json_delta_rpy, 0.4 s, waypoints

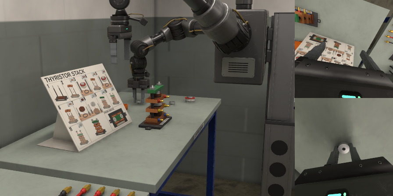R 608 -310 23, 0 -1 -100, -100 2 0, 32. L 450 311 328, 0 0 -100, 0 100 0, 110. Base. Camera -77 1574 487, 31 -92 -22, -95 -32 0

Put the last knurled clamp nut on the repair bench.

{"right": {"position": {"x": 0.0, "y": -0.1, "z": -8.9}, "rotation": {"roll": 0.6, "pitch": -0.2, "yaw": -0.1}, "grip": 0.44}, "left": {"position": {"x": -0.5, "y": -0.1, "z": 0.2}}, "base": {"forward": 0.1, "left": 0.0, "turn_left": 0.0}}
